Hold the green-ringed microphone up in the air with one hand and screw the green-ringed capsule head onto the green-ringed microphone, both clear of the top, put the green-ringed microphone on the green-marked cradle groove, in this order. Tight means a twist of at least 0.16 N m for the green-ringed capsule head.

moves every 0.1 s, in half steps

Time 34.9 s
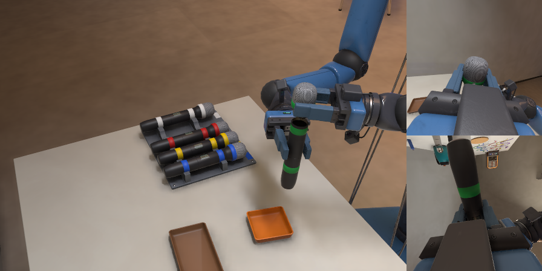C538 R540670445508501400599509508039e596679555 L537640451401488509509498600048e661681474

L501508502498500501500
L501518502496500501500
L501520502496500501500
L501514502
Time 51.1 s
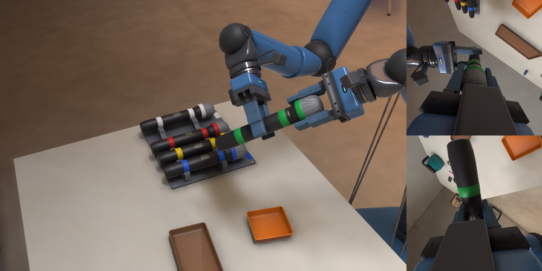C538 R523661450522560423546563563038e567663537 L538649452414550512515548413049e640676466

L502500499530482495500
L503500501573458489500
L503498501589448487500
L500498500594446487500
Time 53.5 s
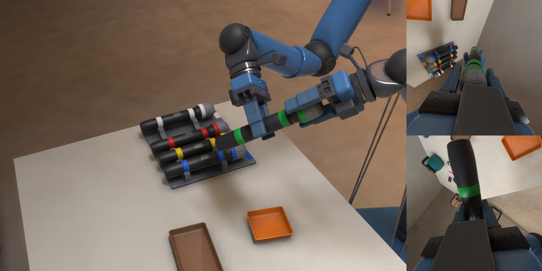C538 R523661450522560423546563563038e567663537 L538649452414550512450425457058e640676466

L503498501593446485500
L502500499593446485500
L500500500594446487500
L500500500587448487478
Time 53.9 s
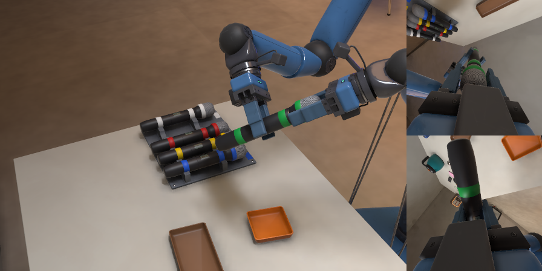C538 R523661450522560423546563563038e567663537 L538649451414550513475481405058e640676466

L501498502559466492500
L501498502526484496500
L503498501508494499500
hold
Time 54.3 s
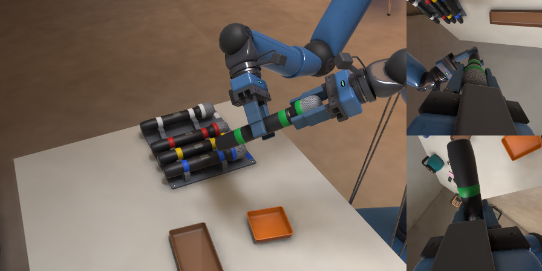C538 R523661450522560423546563563038e567663537 L538649452414550513491510401047e640676466

hold
hold
hold
L500498500461524505500
L500498500421546512500
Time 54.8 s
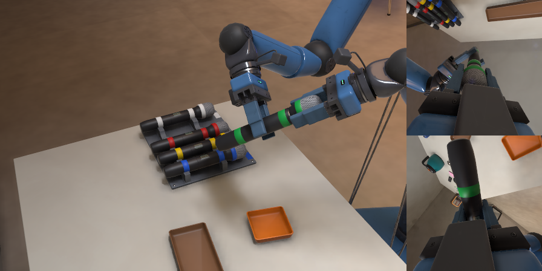C538 R523661450522560423546563562038e567663537 L538649452414550513484498401047e640676466

L502500499407554515500
L503500501407554515500
L503498501406554513500
L501498502406554513500
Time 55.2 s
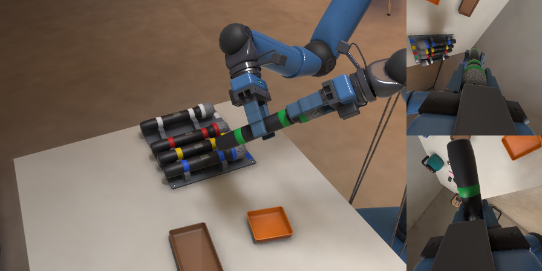C538 R523661450522560423546563563038e568663537 L538649452414550512453435440047e640676466

L500498500406556513500
L500500500406556513500
L502500499407554515500
L503500501407554515500
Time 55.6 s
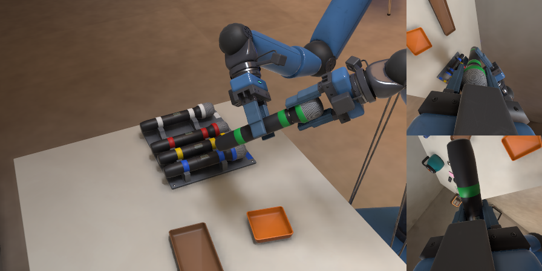C538 R523661450522560423546563563038e568663537 L537649451414550513455415528047e640676466

L503498501406554513500
L501498502406554513500
L500498500406554513500
L500498500404554514500
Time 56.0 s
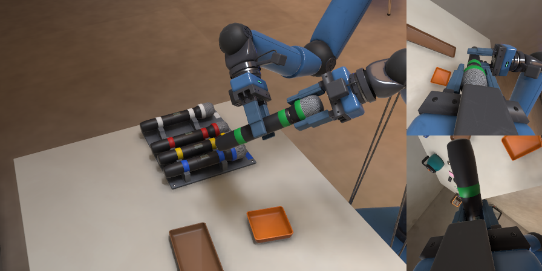C538 R523661450522560423546563562038e567663537 L537649452414550513488456589047e640676466

L502500499404554514500
L502500499406554513500
L502498499406554513500
L501498502406554513500
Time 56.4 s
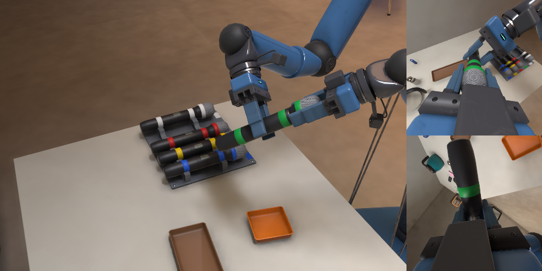C538 R523661450522560423546563563038e567663537 L538649451414550513529526592047e640676466

L501498502406554513500
L500500500407554515500
L502500499407554515500
L502498499405554516500
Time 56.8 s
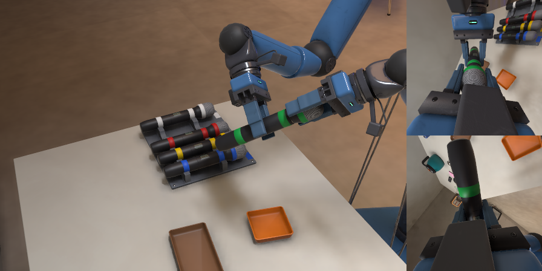C538 R523661450522560423546563563038e568663537 L537649452414550513550574545047e640676466

L503498501404554514500
L501498502406554513500
L500498500407554515500
L500500500407554515500
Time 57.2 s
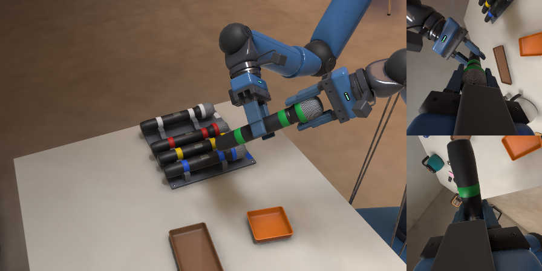C538 R523661450522560423546563563038e567663537 L537649452414550513543583465047e640676466

L502500499407554515500
L503498501411552513511
L503498501439534509500
L501498502480512504500
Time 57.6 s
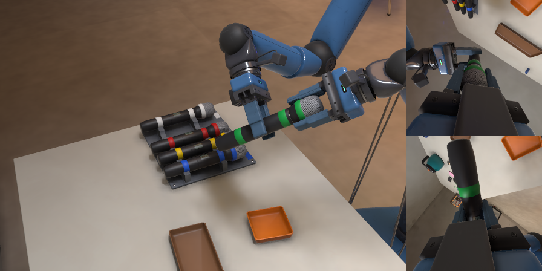C538 R523661450522560423546563563038e567663537 L537649452414550512514546412047e640676466

L500498500531482497500
L500498500573458489500
L502498499589448487500
L503500501594446487500
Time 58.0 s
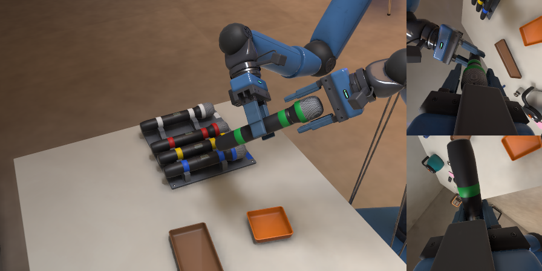C538 R523661450522560423546563563038e567663537 L537649451414550513540580455058e640676466

L503500501594444487500
L501498502593444485500
L501498502593446485500
L500500500594446487500
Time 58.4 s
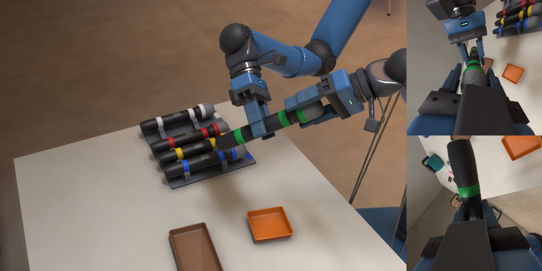C538 R523661450522560423546563563038e567663537 L537649452414550512551578536058e640676466

L500500500594446487500
L502498499593446485500
L502498499593446485500
L501498502594446487500
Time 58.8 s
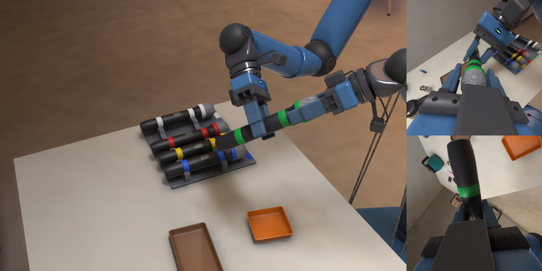C538 R523661450522560423546563563038e567663537 L537649451414550513529526592058e640676466

L501500502594446487500
L501500502593446485500
L502500499593446485500
L502498499594444487500
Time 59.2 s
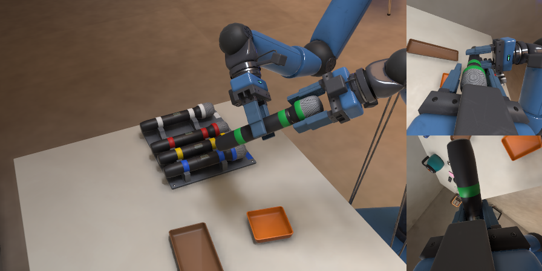C538 R523661450522560423546563563038e567663537 L537649451414550513487456589058e640676466

L500498500594444487500
L501498502594446487500
L501500502594446487500
L503500501594446487500
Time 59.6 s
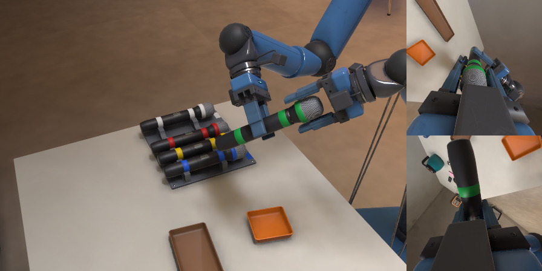C538 R523661450522560423546563563038e567663537 L537649452414550512455415527058e640676466

L503498501593446485500
L500498500593446485500
L500498500594446487500
L500500500592446488500
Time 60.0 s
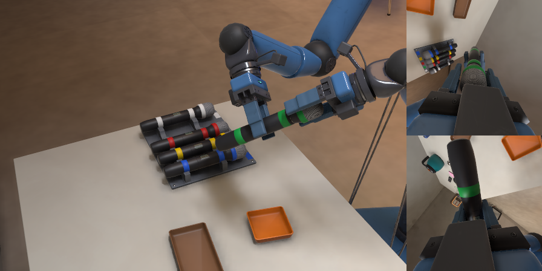C538 R523661450522560423546563563038e567663537 L537649451414550513451430448058e640676466

L503500501594446487500
L503498501594446487500
L500498500593446485500
L500498500587448487478
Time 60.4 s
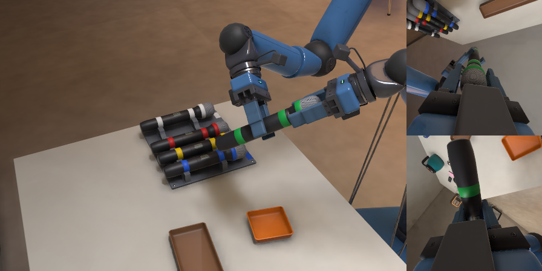C538 R523661450522560423546563563038e567663537 L537649451414550513479489403058e640676466

L501500502559464492500
L501500502526484496500
L503498501508496499500
hold
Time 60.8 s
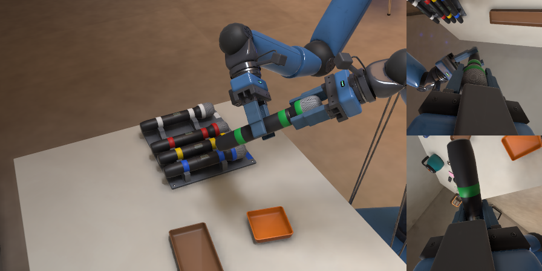C538 R523661450522560423546563563038e567663537 L537649452414550513491510401047e640676466

hold
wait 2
L500498500461522505500
L500498500421546512500
L501500502408554512500
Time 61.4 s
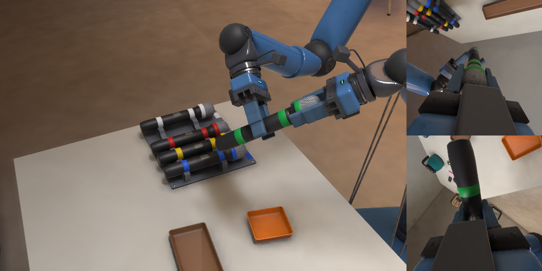C538 R523661450522560423546563562038e567663537 L537649452414550512475480405047e640676466

L503500501406554513500
L502500499407554515500
L502498499407554515500
L502498499406554513500
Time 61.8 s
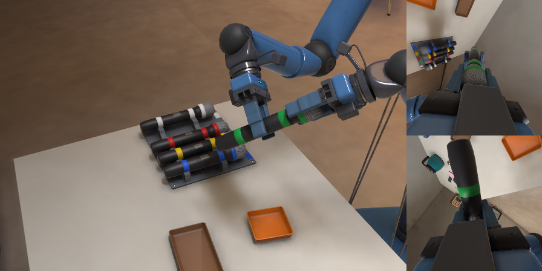C538 R523661450522560423546563563038e568663537 L537649452414549513450424458047e640676466

L500498500406554513500
L500498500406554513500
L501498502406554513500
L503498501406554513500
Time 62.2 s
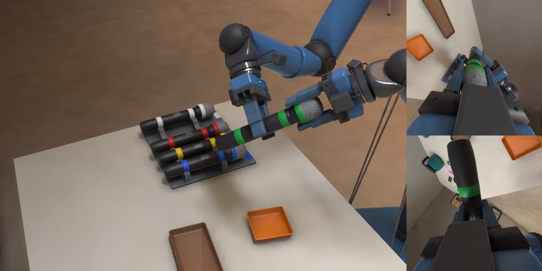C538 R523661450522560423546563562038e567663537 L537649452414550513457418538047e640676466

L502498499407554515500
L500500500407556515500
L500498500404554514500
L503498501404554514500
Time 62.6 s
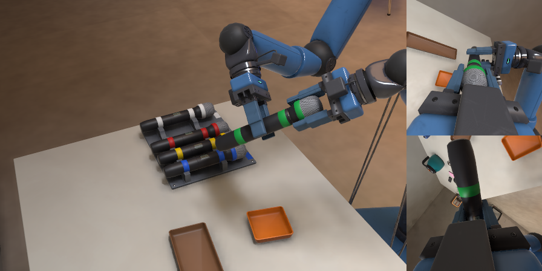C538 R523661450522560423546563562038e567663537 L537649452414550513488456589047e640676466

L501498502407554515500
L500498500407554515500
L502498499407554515500
L502498499407554515500
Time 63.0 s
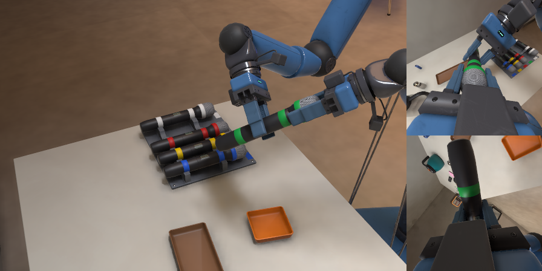C538 R523661450522560423546563562038e567663537 L537649452414550513529526592047e640676466

L501498502407554515500
L501498502406554513500
L501498502407554515500
L501498502407556515500
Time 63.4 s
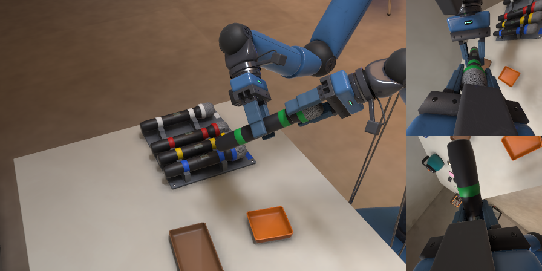C538 R523661450522560423546563563038e567663537 L537649452414550512552581526047e640676466

L502498499405556516500
L502498499407554515500
L503500501407554515500
L501498502407554515500
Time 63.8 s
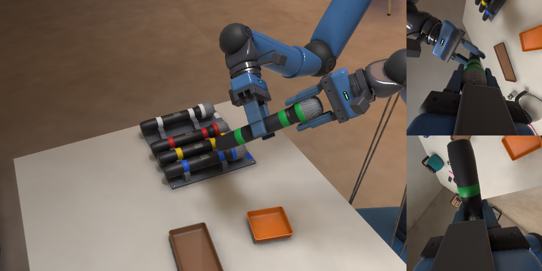C538 R523661450522560423546563563038e568663537 L537649451414550513537576447047e640676466

L501498502413552513511
L501498502442536510500
L501500502478512504500
L503498501529482497500
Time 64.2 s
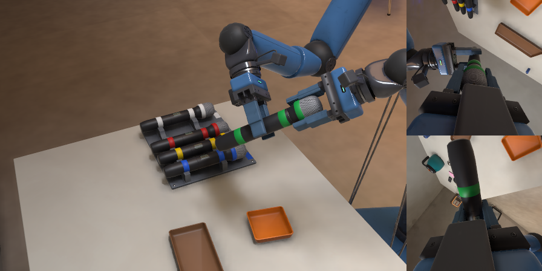C538 R523661450522560423546563563038e567663537 L537649452414550512515546413051e640676466

L502498499571460489500
L502500499587450487500
L500500500589448487500
L501500502591446486500
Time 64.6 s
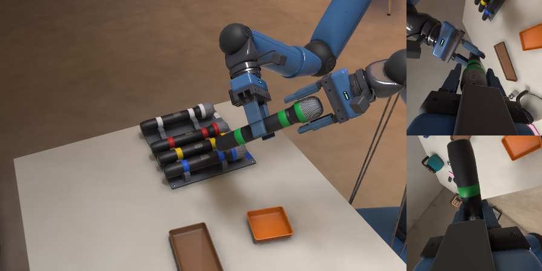C538 R523661450522560423546563563038e567663537 L537649452414550513540580454058e640676466

L501498502591446486500
L503498501592448488500
L502498499590448488500
L500500500589446487500
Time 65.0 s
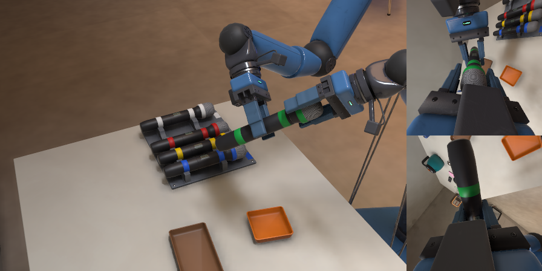C538 R523661450522560423546563563038e567663537 L537649451414550513550576541058e640676466

L501498502591448486500
L501498502591448486500
L500500500591448486500
L500500500589448487500
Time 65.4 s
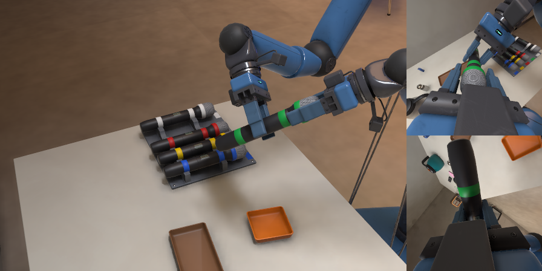C538 R523661450522560423546563563038e567663537 L537649452414550513527522594058e640676466

L502498499589446487500
L503498501591446486500
L503500501592448488500
L500500500590448488500
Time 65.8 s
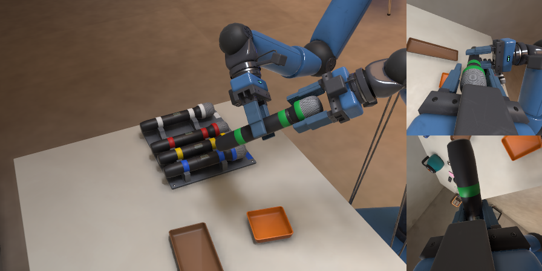C538 R523661450522560423546563563038e567663537 L537649452414550512492463592058e640676466

L500500500589448487500
L501498502591448486500
L503498501591448486500
L502498499589446487500
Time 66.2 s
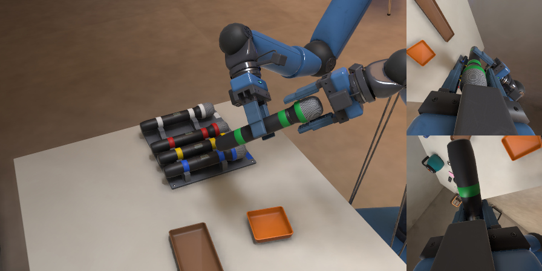C538 R523661450522560423546563563038e567663537 L537649452414550513455416529058e640676466

L500498500589446487500
L501498502592448488500
L501500502592448488500
L502500499589446487500
